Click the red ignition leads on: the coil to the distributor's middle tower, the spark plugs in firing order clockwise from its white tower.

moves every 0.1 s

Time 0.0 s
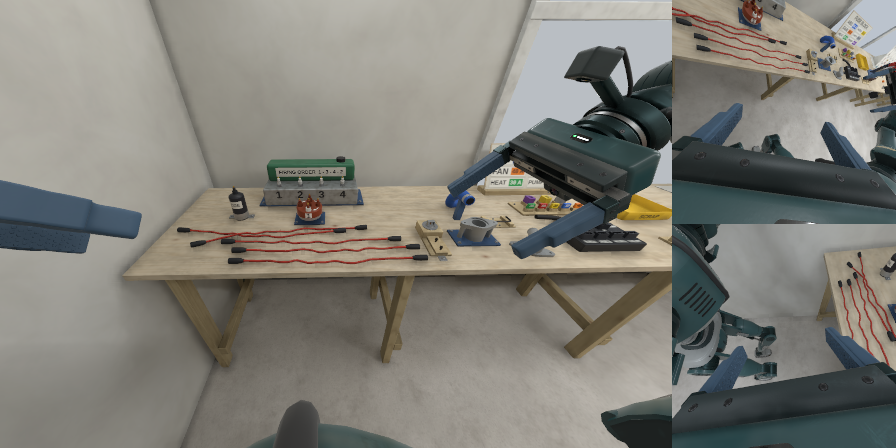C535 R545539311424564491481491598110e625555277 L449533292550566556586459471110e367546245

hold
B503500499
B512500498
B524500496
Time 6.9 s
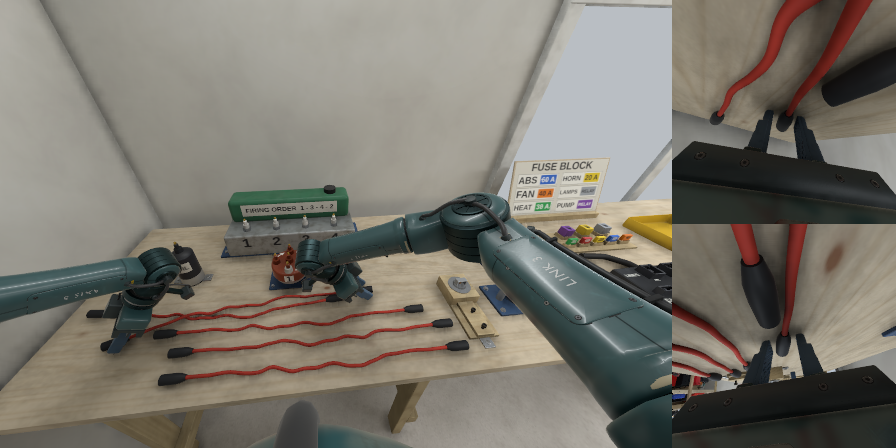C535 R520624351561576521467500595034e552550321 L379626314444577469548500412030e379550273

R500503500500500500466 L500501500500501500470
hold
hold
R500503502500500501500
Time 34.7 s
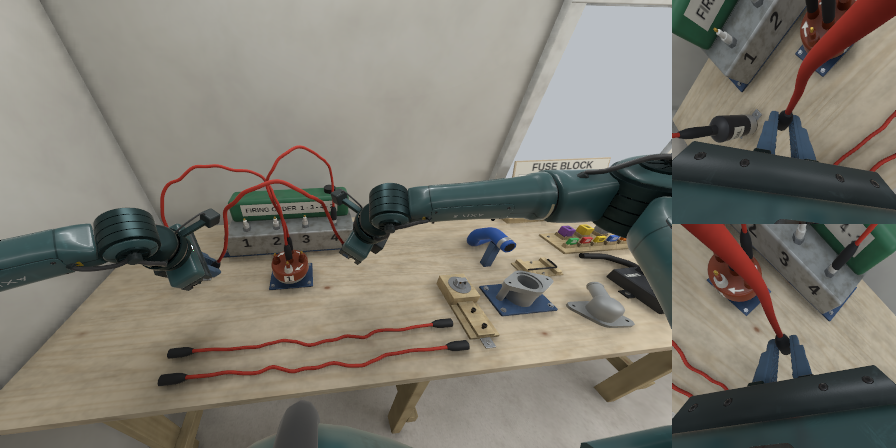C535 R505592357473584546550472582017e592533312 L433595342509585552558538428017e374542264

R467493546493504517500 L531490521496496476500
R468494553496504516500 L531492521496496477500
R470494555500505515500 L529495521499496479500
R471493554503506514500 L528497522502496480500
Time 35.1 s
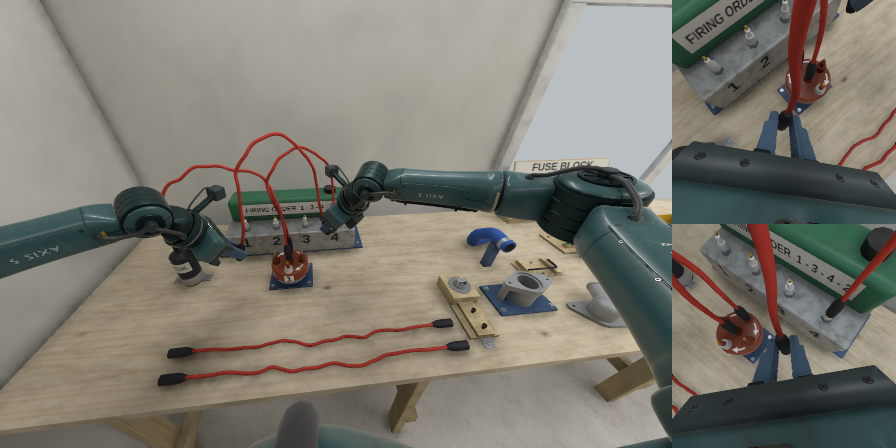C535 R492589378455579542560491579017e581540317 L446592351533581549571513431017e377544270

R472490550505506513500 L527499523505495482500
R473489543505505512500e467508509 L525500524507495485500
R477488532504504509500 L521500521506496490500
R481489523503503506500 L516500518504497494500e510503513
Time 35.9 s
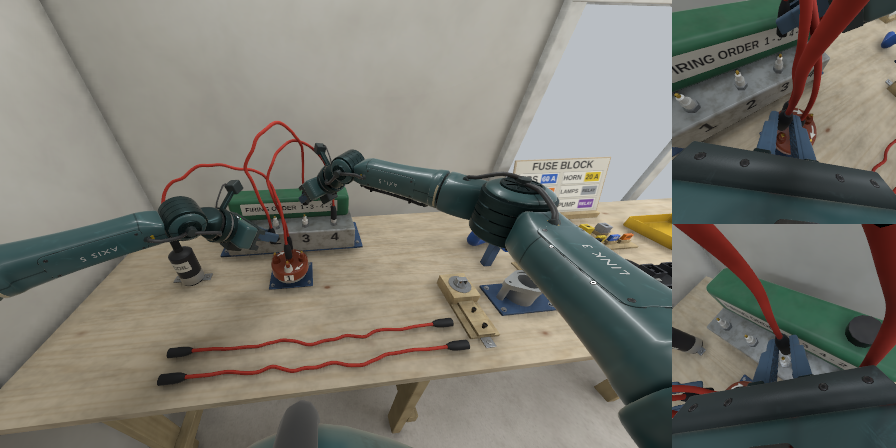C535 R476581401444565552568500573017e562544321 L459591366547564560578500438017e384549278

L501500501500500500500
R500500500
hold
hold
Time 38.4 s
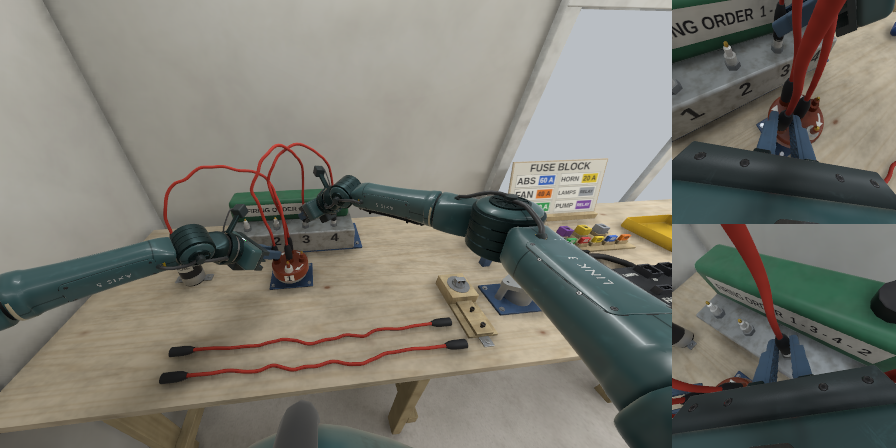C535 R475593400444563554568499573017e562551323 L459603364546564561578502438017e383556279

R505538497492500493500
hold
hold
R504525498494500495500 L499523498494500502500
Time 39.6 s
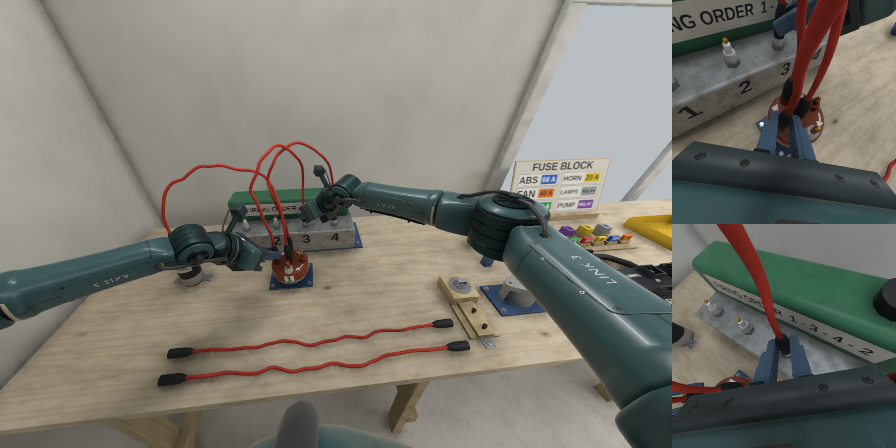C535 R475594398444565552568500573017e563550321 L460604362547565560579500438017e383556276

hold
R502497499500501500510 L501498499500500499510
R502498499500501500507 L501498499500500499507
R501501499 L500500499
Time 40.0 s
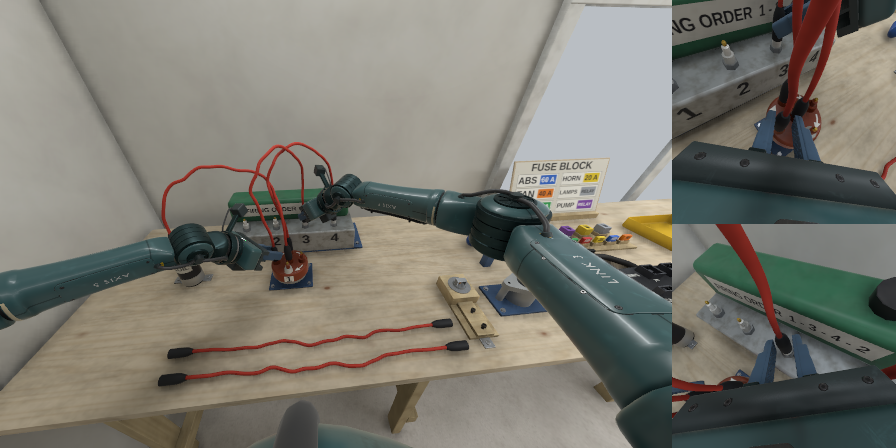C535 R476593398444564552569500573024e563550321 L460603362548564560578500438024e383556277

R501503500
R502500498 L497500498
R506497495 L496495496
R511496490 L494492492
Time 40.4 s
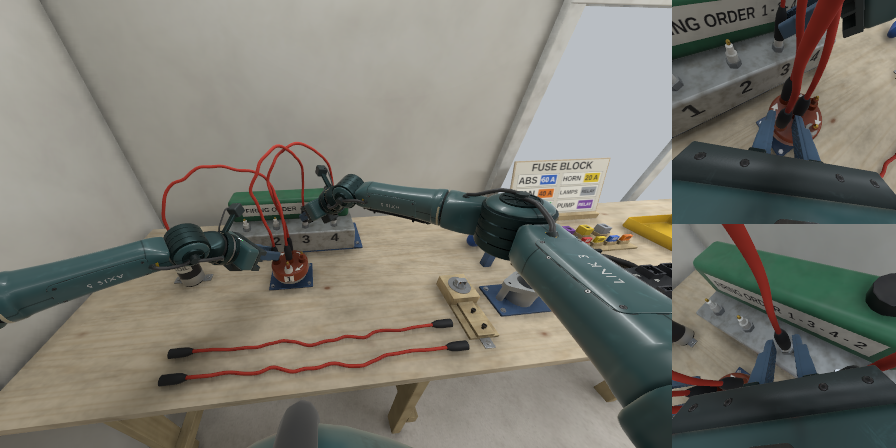C535 R477593396445565552569500573024e565549321 L459602361548564560579500438024e382555275

R515497485500499500503 L491492488500500501503
R521497477499499499500 L486491484
R527498469499499497500e538488491 L483491481499501502503
R531498462498498495500 L478493476497503505500
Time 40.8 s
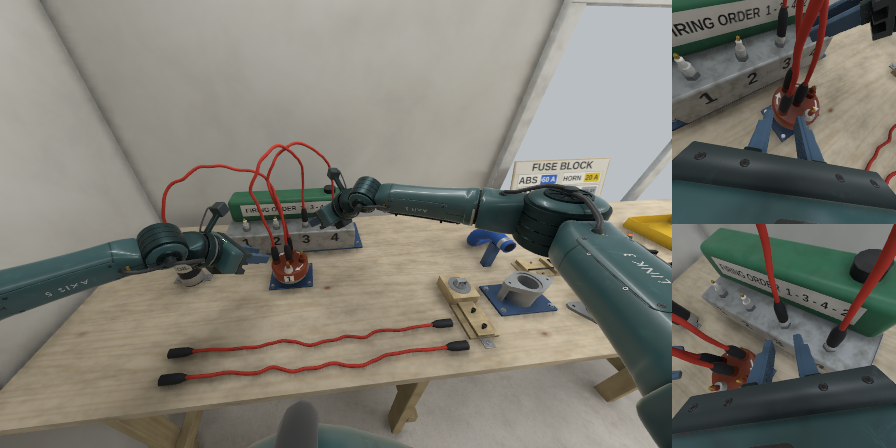C535 R487591386446566551568498574027e578546318 L453598354547566559578501437030e377553269

R534498456498497494500 L472496473495504509500e486485478
R537498452497497493500 L469499471494505513500e487484478
R538498451497496493503 L469502470494506517500e490486481
R538499451497496492500 L473505472496505519500
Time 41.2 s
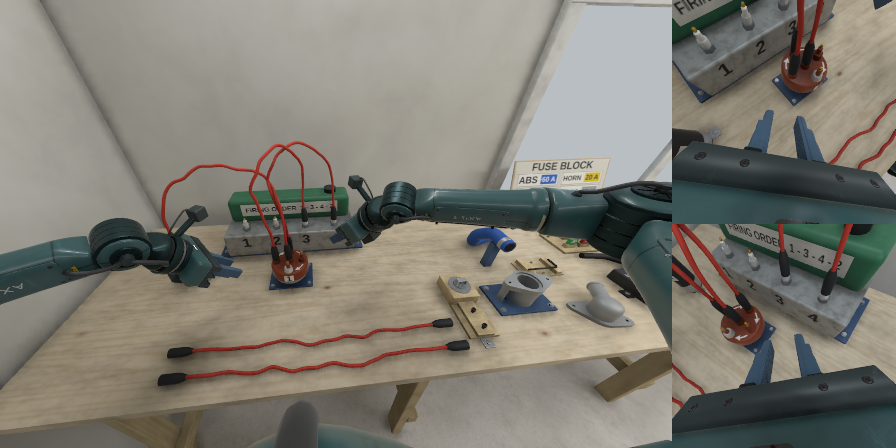C535 R503590366450573547564494577030e596541311 L440598342536578551572511431030e372547259

R538500453497496490500 L477506476499504521500
R538502458499495487500 L482506480502504522500
R537505465501495484500 L485505484504504522500
R536508474504494480500 L487504485504504523500
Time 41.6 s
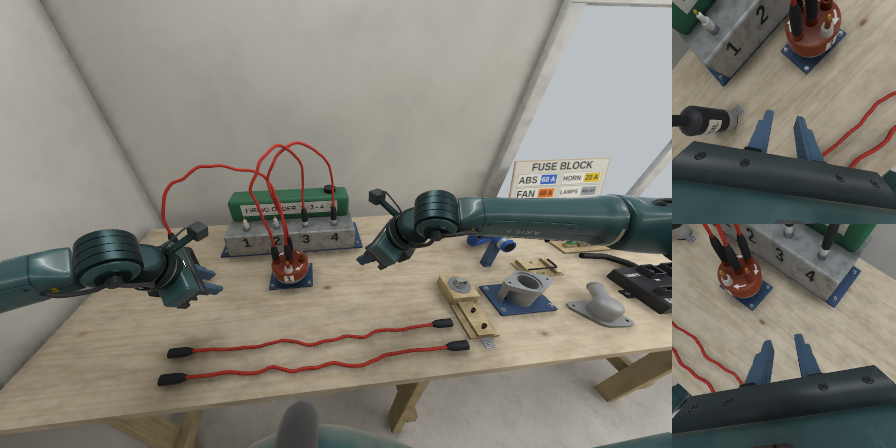C535 R519592349463581545557482580030e608538301 L433600333513585552560535428030e370545256

R535509481507494477500e506489492 L488504486503504523500
R533509486508494475500 L489504486501504522500
R531508488508493474500 L489504485498505522500
R530509488505493474500 L489504485496505522500
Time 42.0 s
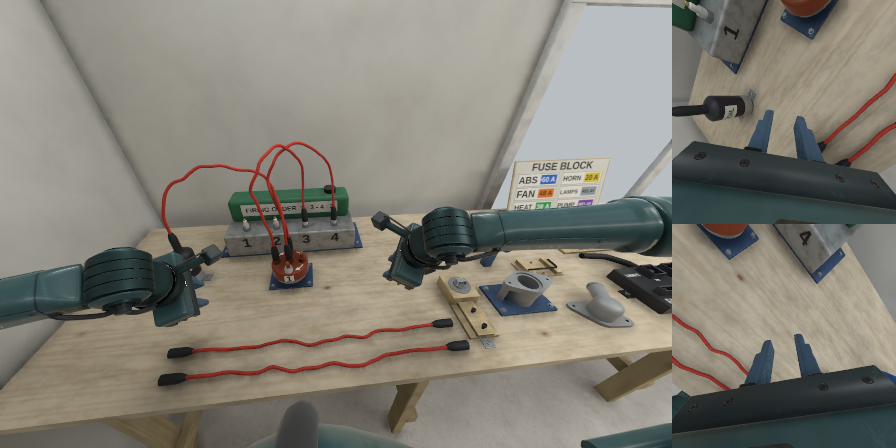C535 R533595343489585552537455581030e611535299 L428602327489585552540552424030e371544259

R530508488503492474500 L490504485493505522500
R529508489499492474500 L490505485491505521500
R527509489496493473500 L491506485488504520500
R526510488493494474500 L491508485486503518500
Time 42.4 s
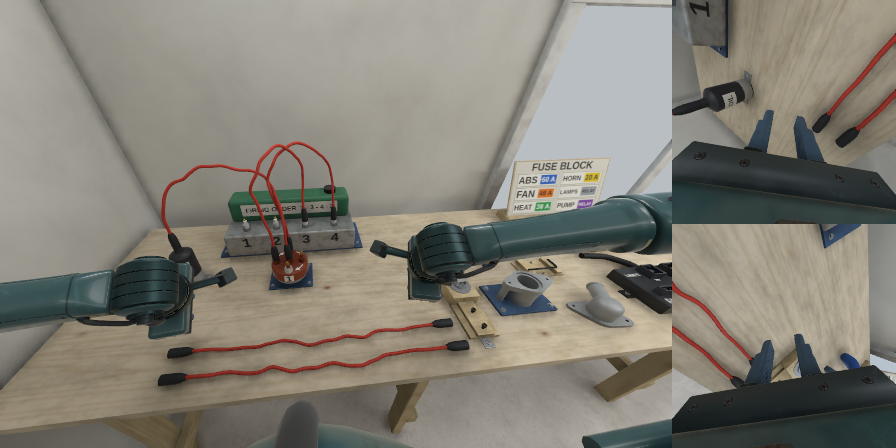C535 R544599338516585550509448585030e608533301 L424604320467585541519549415030e375543266

R525511488490495476500e485491511 L491508486484502516500e513493521
R524512488486496478500 L492508485482501514500
R522512488483498479500 L493508485480499512500
R521513487480500480500 L493509485479498511500e516498520
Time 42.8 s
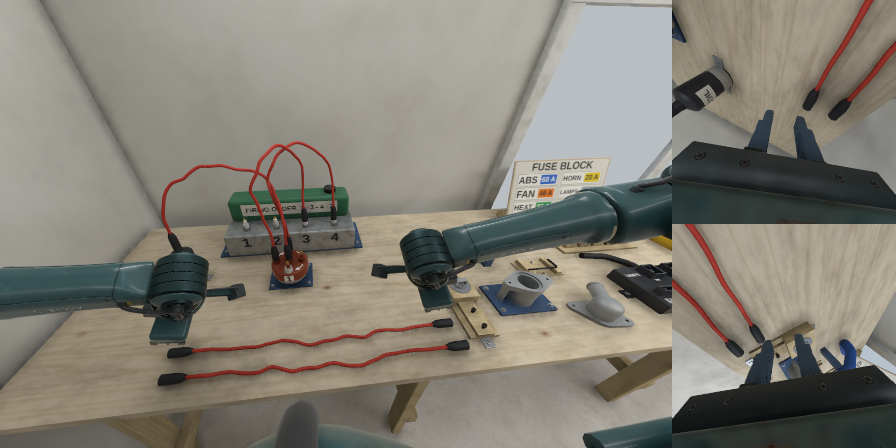C535 R554604333541585533490468594030e602530305 L420608314450585519510527404030e381541275

R521512487480501481500 L493508485480497511500e518491521
R519510488482502483500 L494506487482497511500e519488521
R516508490485502486500 L495505489485498509500e517489517
R512506492489501490500 L496504492489499507500e512493512
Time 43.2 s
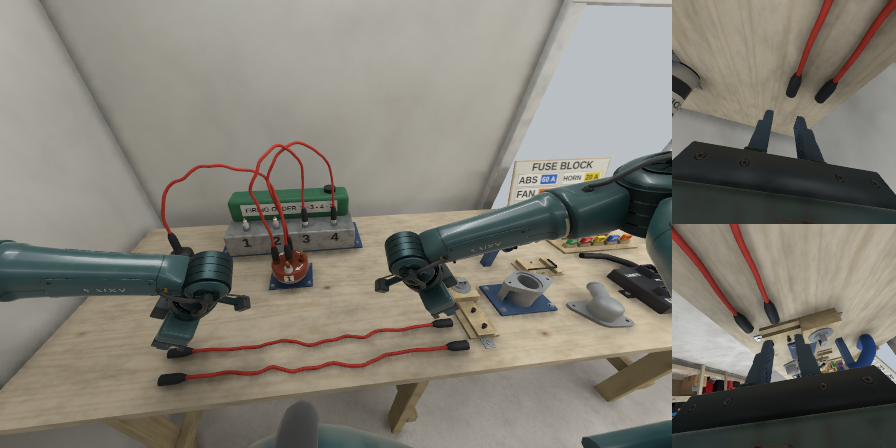C535 R562608328561579511488495599030e595531310 L418610309438579497511504401030e388537283

R508504495493501493500 L497503495493499504500
L499501497
R501501499499500499500
L500500500500500500500
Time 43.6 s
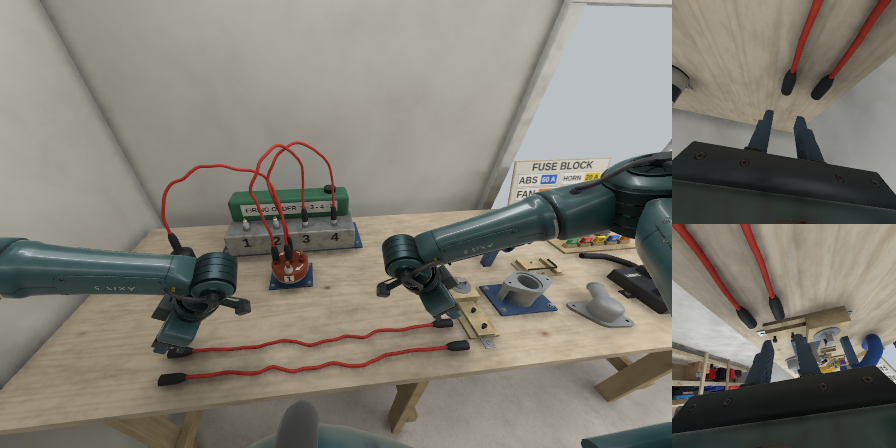C535 R563608327564576508488500599030e593532311 L417611308436577493511500401030e390537285

R500500500
R500501500 L500501500
R500507500 L500507500
R500515498 L501515500
R500522498 L501523501500499500500
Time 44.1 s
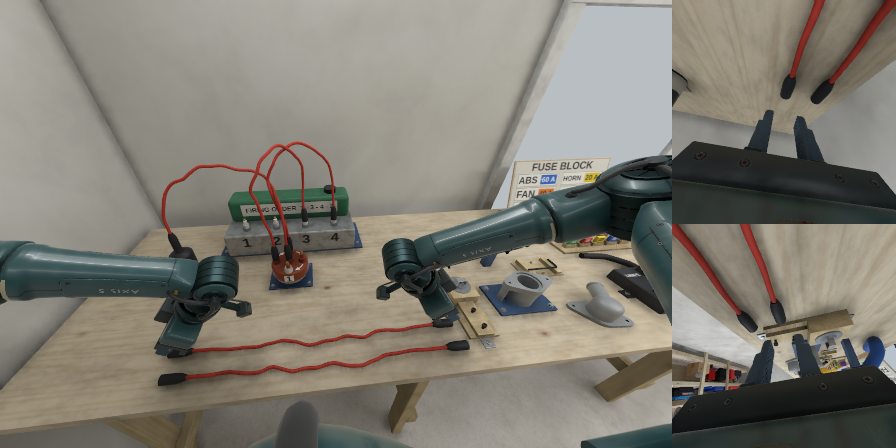C535 R563611327564577508488500599030e593534312 L417614308436577493511500401030e391539286

R500526498 L501527501
R500525499 L500526500
R500521499 L500521500
R500514500 L500514500
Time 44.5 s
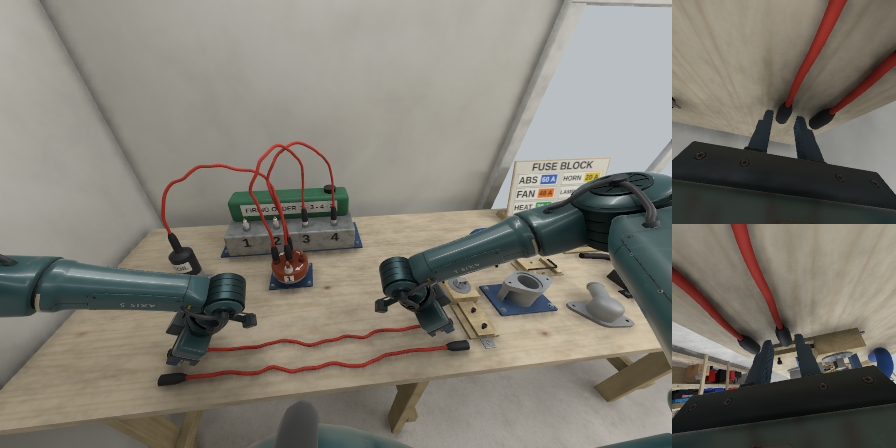C535 R563622326564576507489500599030e590539313 L417624308436577492512500401030e393545288

R500508500 L500508500
R500504500 L500504500
hold
L500504500
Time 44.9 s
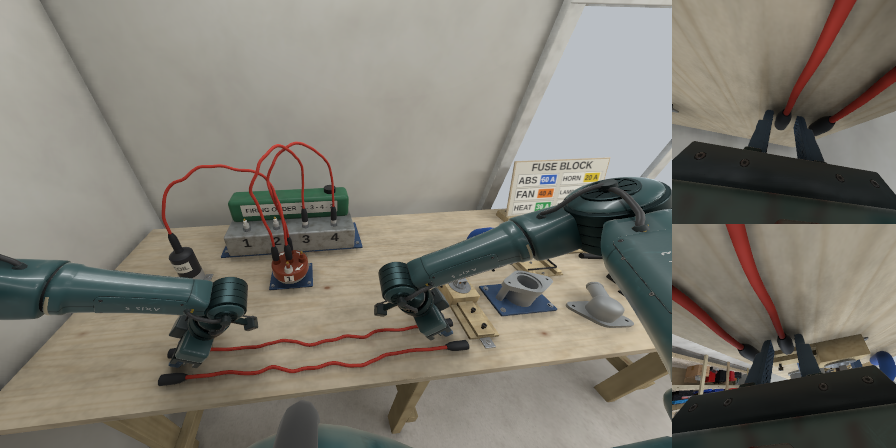C535 R563624327564576508488500599030e590541314 L417626308436576492512500401030e393546288

R500501500500500500470 L500504500500500500470
hold
hold
hold
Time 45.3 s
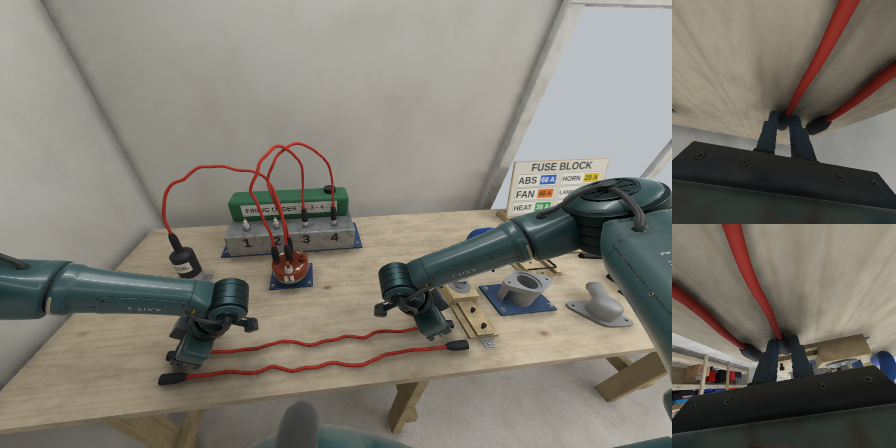C535 R563624326564576507489500599017e590541314 L418626307435576491512499401017e393546289

hold
hold
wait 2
R499497503502499503500 L500499504504501497500
R498492503504499505500 L501494505507501495500
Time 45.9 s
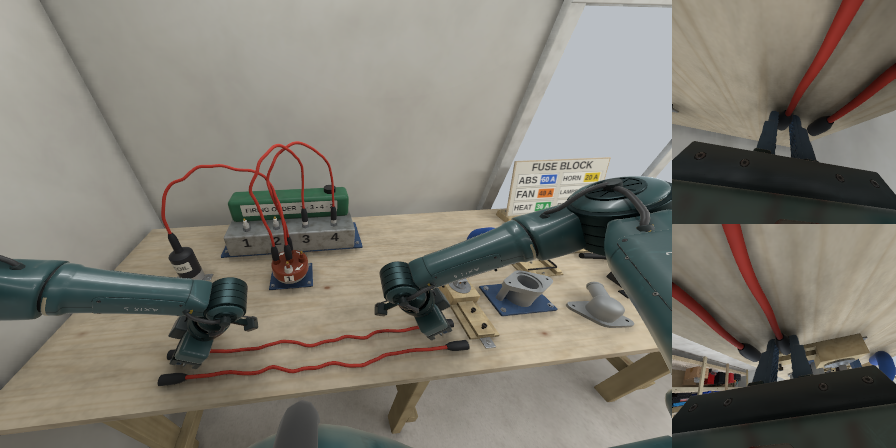C535 R563623327562578509488498599017e591540313 L418625308437578494512502401017e393546288

R496485502508499508500 L502485504512501493500
R495479502511499511500 L503477503516501491500
R494474503515498514500 L505472505520501489500
R492471504517498516500 L506470508522501488500
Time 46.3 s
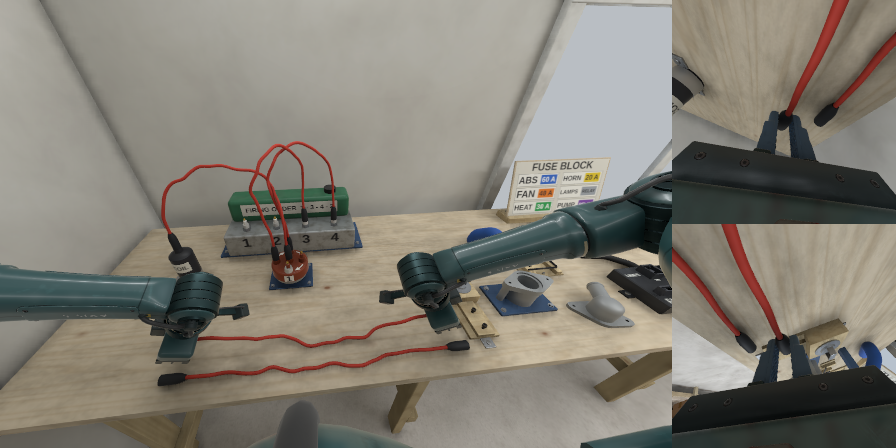C535 R561614328548584526488478597017e600535308 L420616310449585515513525404017e385540280

R487473507518498516500 L508472512523501487500
R482476510517499517500e516492484 L510476517523500485500
R474480514515501518500 L513480523520497483500
R467483517513503520500 L516483528518495481500
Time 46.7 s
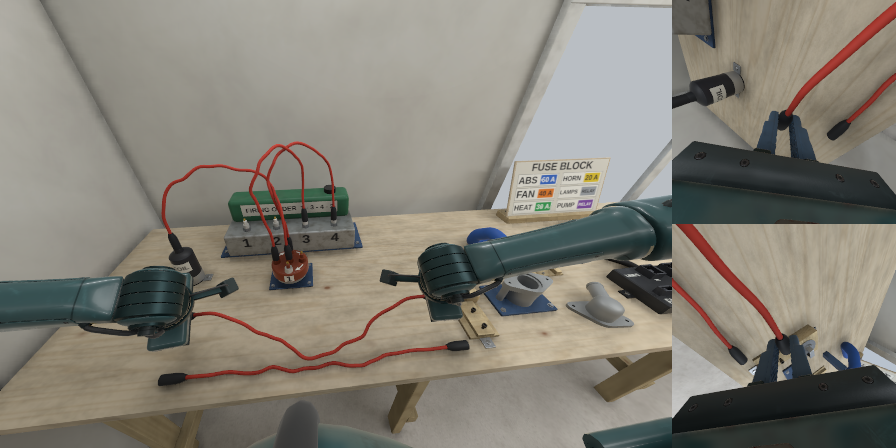C535 R552604333526585546497453588017e608532301 L425606318467585541524549416017e377538269

R462486519510504522500 L518485532515494479500e494499490
R458487520507504523500 L519486533512494476500e495499491
R456487521504505523500 L521485534508493475500
R455487521502506523500 L521485534505493474500
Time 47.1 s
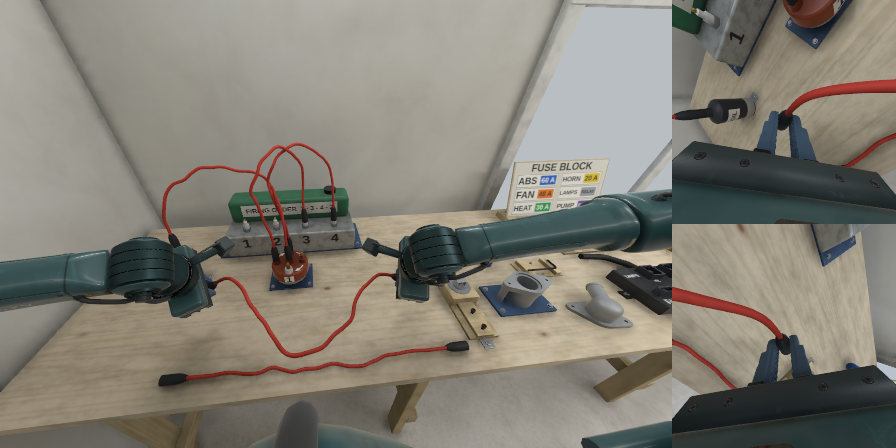C535 R534599341502585553520448583017e606533303 L433600332491585552550549428017e375538266

R454486521499506524500 L521485536502493474500
R453485521496506524500 L521485538500493475500
R452486521493505523500e485500511 L520486542498494477500
R452488521491504522500 L518489547496495478500e514501521
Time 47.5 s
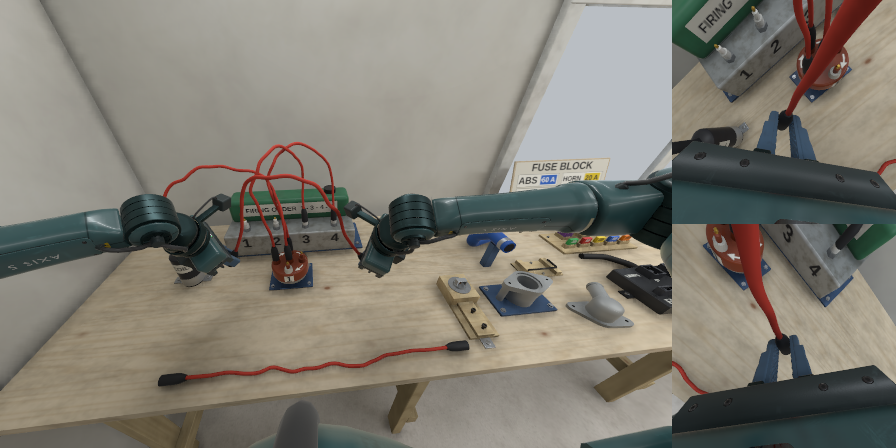C535 R514592350477585547542465584017e600534307 L441593349516584551570526434017e377539270

R452489520491504522500 L515491552498495480500e517501524
R454492519491504521500 L513491557501495483500
R455495519494504521500 L512493559503495484500
R457498520498505520500 L511493558506495485500
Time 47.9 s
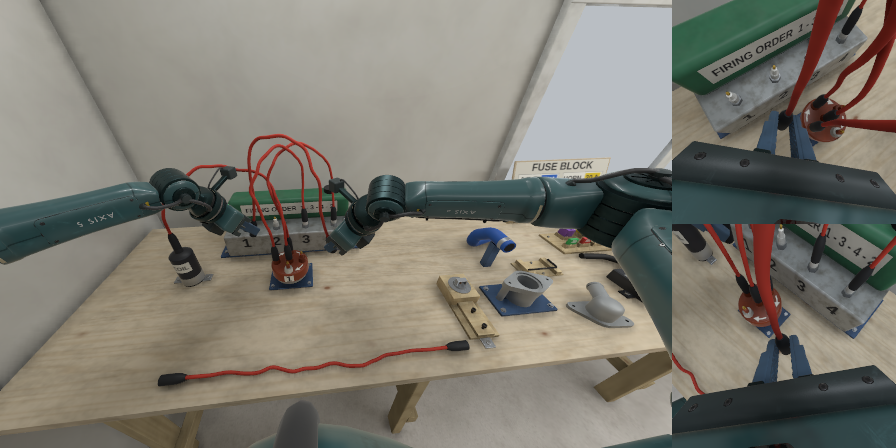C535 R494589358454579540554489583017e592538313 L446590374533577554580508440017e386541281

R461500520501505518500 L512491553507494488500
R464500520503505516500 L513489547507494490500
R472501518503504511500 L513488536506496492500
R479501515503503507500 L512489525504497495500
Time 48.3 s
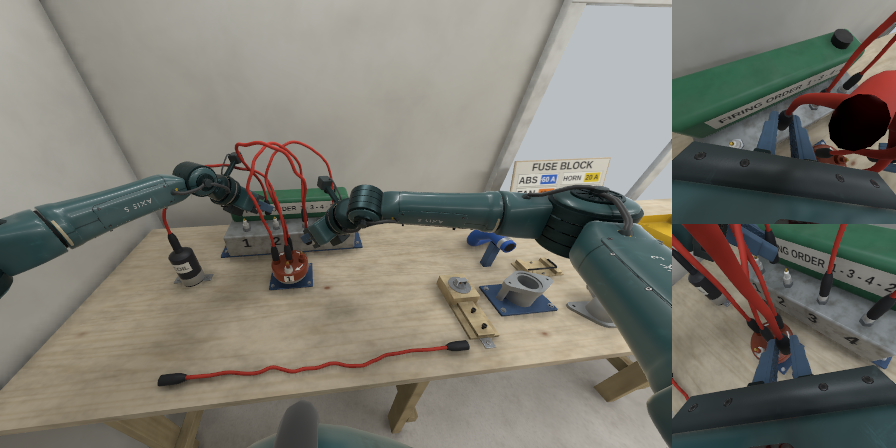C535 R481589366442567546561499579017e584545316 L451585392539567563584501446017e396546290

R486501511502502504500 L509492516503498497500
R491501507501501503500 L507494510
R494500504 L504497506501500499500
R497500503 L503498503
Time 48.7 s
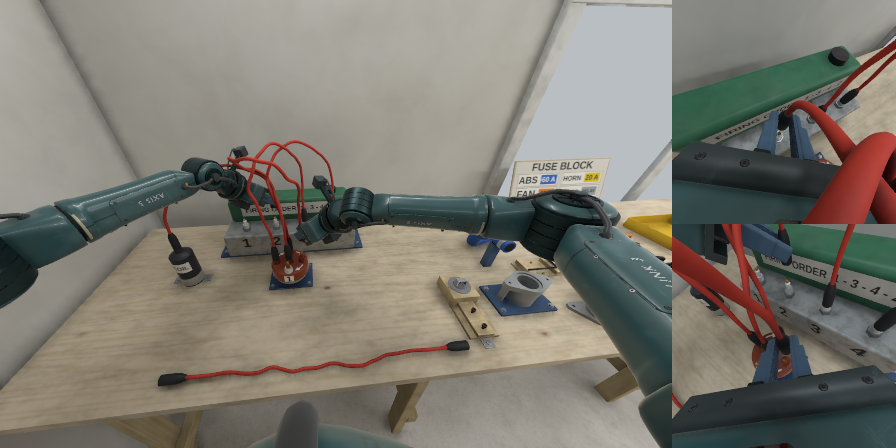C535 R477589369440564547562500578017e580547318 L453583396540564565585500448017e400546293

L501499501
hold
hold
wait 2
R500504495e500500500 L499503498
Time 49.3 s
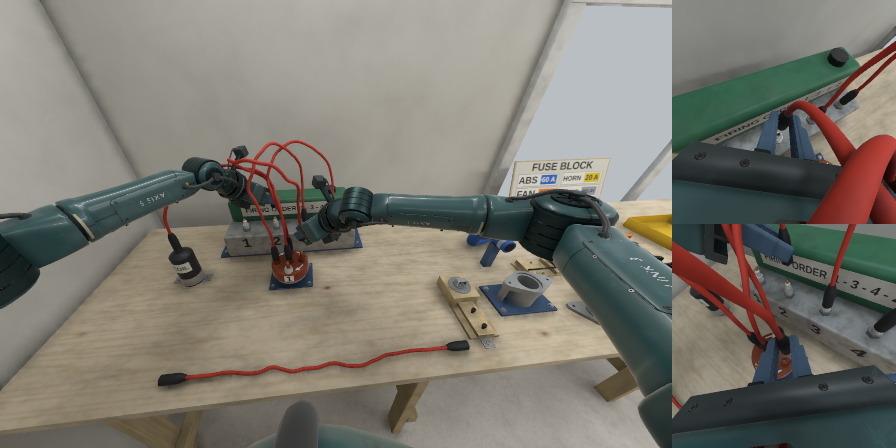C535 R477589369440564547562500578017e580547318 L453582396540564565585500448017e400546293

R500507491e503500499 L498507496
R500510491 L498510495
R501512494 L499512496
R501513496 L499513498
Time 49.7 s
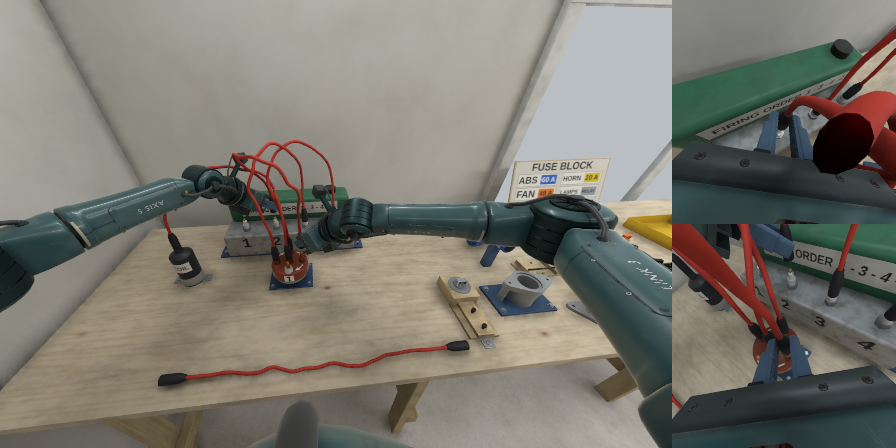C535 R477594366440564547562500578017e581549317 L453587395540564565585500448017e399547292

R500512498 L500512500
R500511500 L500510500
R500511500 L500510500
R500509500 L500510500
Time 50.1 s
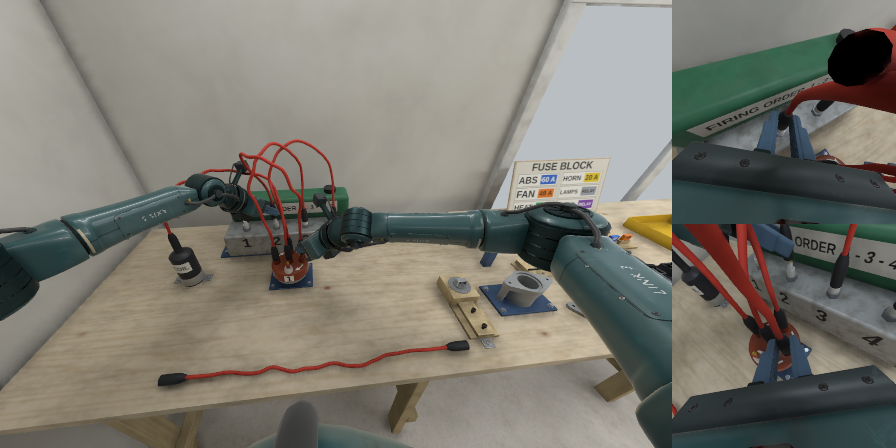C535 R477598366440564548562500578017e580552317 L453591395540564565585500448017e399550292

R499510499 L500510500
R500512499 L500512500499500500500
R501515499499500498500 L500515500498500501500
R502519499497500496500 L499518499497499502500
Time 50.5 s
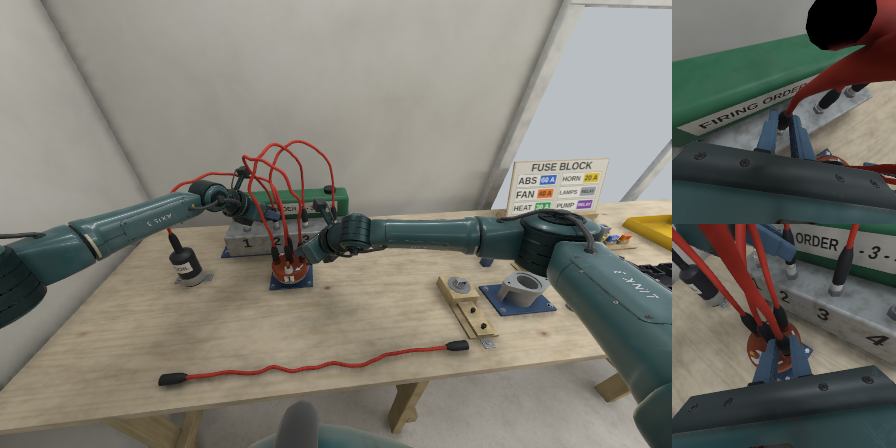C535 R476601367440563549562499578017e580555317 L453594395540564565585500448017e399552293

R503521498496500496500 L498521499496500503500
R504523498496500496500 L498524498495500503500
R504527497495500495500e496503501 L498529498494500503500
R504531497494500494500e494501502 L498533498493500503500
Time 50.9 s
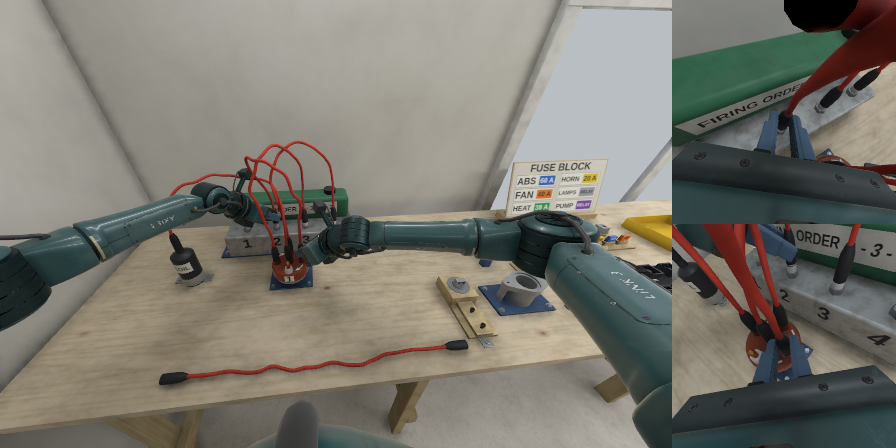C535 R476602368439563549562499579017e579556318 L453595396539564566585501448017e400552294

R504534497493501493500 L497536497492500504500
L497536497
R505531497
L498533497
hold
R505530497 L498532497
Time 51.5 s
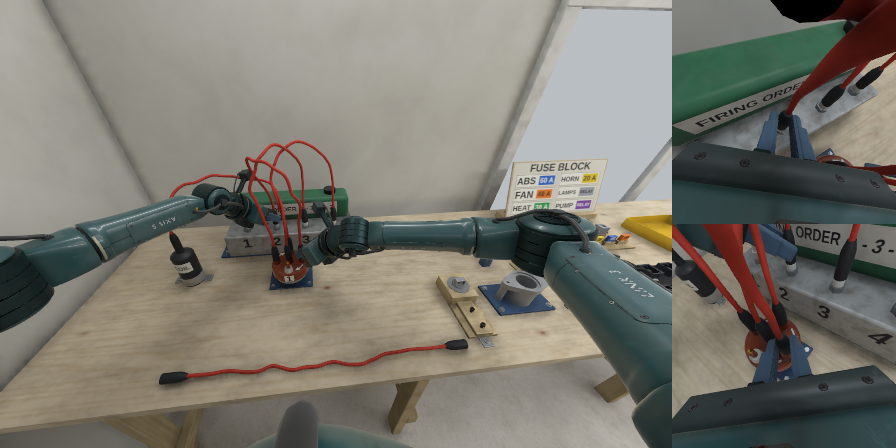C535 R476602368440563549562499578017e579555319 L453596396539564566585501448017e400553294

R504523497494500495500 L498524498494500502500
R503515498495500496500 L498516498495500501500
R503509498497500497500 L498509499497500501500
R503503498498501499500 L499503499498500501500e499495500
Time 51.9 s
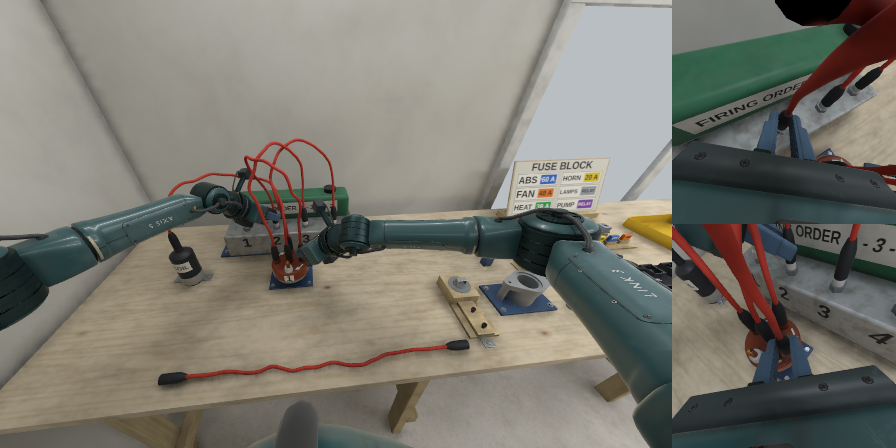C535 R476602366440564548562499579017e580554317 L453595395540564565585500448017e400552292

R502500499 L499500499499500500500e499495500
R502498499499500499500 L499498500
L499497500
hold
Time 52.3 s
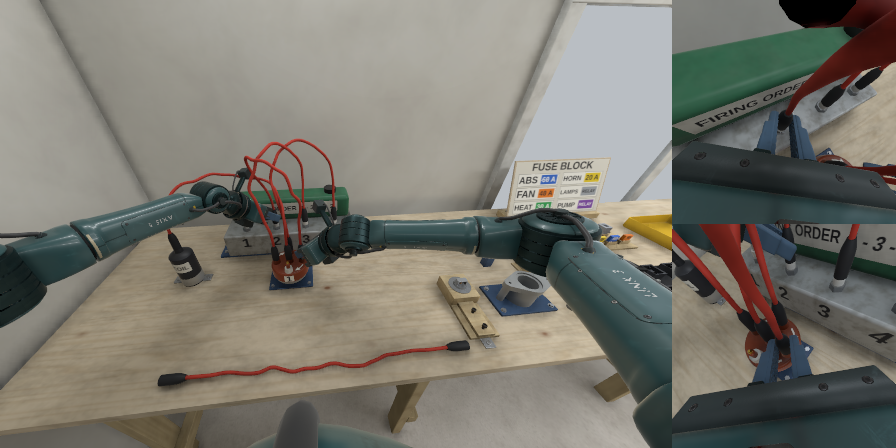C535 R476602366440564547562500578017e580555317 L453596394540565565585500448017e400551292

hold
R502498499500500500510 L499498499501500500510
R502499499500500500507 L499499499501500500507
R502500498
hold
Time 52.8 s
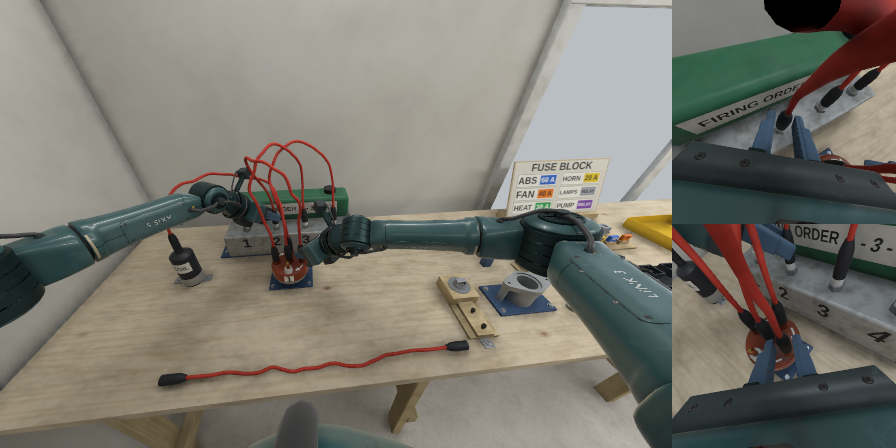C535 R477602366440564548562500578024e580555317 L453595395540565565585500448024e399551292

R502499499 L498502497
R505495497 L496499493
R509492493 L492497488
R513491490500500499503 L489497483500500500503
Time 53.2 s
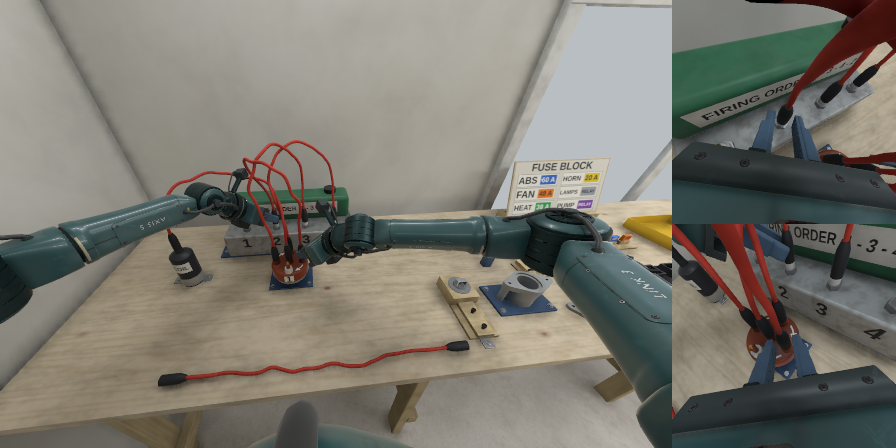C535 R479600364440564547562500578024e583554316 L451595392540565565585500448024e396551290

R518490487 L485497474499500501500
R524489486499499498500 L482497465498501503500
R533492485498498495500e528484488 L479497456497502505500
R540496484498497493503e530481485 L477498451496503505500
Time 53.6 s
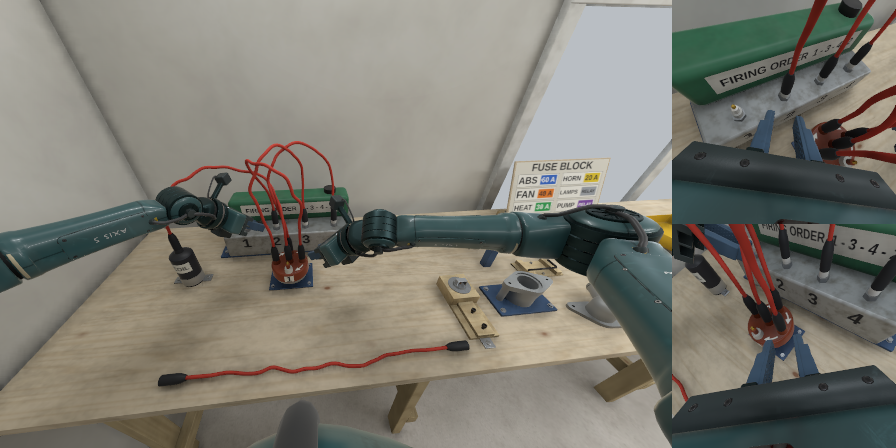C535 R489596358442567546561499579027e592549312 L444593378538568563585502447027e385548280

R547499483498497490500 L475499446496504506500
R551502483497496488500 L475499444495504507503
R551503482498495486500e518493487 L475500443495504509500e476490458
R548504481500495483500e524487479 L477501446495505510500e480490460
